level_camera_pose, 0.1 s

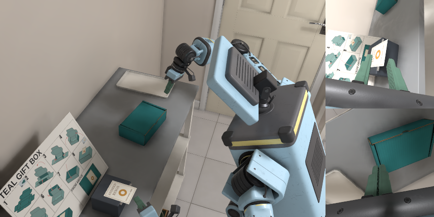R 72 944 1283, -34 94 -8, -45 -24 -86, 1. L -27 1004 695, -44 29 85, 36 92 -13, 30. Base. Camera 1975, 3 63 77, 100 -5 0
R518736571466594492455476414001 L493751424456529585536592487030 B500500500

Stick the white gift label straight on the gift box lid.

R518736571467594492454476414005 L492757427455529585536592488030
